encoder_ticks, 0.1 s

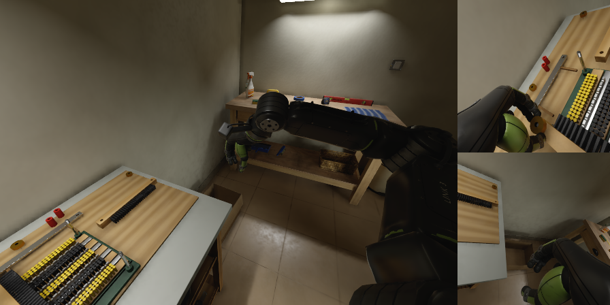R joints 110 69 -93 118 76 -77 51, 468 -284 262, -1 0 -100, 100 0 -1, 30, tips 15 24 124, 24 69 125, 6 69 125, -10 40 66, -21 39 59. L joints 89 67 -95 98 63 -56 46, 549 364 123, -1 0 -100, -99 -10 1, 24, tips 15 -25 124, 24 -65 125, 6 -65 125, -10 -40 66, -21 -39 60. Torso joints 446. Base. Camera 101 -44 586, 73 -42 -54, -50 -87 0
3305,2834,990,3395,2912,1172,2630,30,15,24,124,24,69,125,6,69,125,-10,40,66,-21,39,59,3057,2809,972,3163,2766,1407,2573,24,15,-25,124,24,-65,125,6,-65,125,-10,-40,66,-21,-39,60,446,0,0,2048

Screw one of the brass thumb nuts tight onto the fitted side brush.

3305,2834,990,3396,2912,1172,2630,30,15,25,124,24,69,125,6,69,125,-10,40,66,-21,39,59,3048,2824,983,3132,2873,1474,2368,5,19,-56,113,22,-51,120,5,-52,119,-10,-40,63,-21,-39,57,446,0,0,2048
